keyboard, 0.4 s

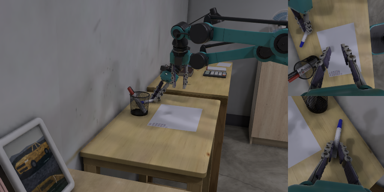R 74 517 1594, -53 77 -35, -55 0 84, 16. L 178 395 1445, 7 97 23, 96 0 -28, 35. Camera 539, 1 30 95, 100 -3 0

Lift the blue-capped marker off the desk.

R> d35 w8 i8 l12 x16
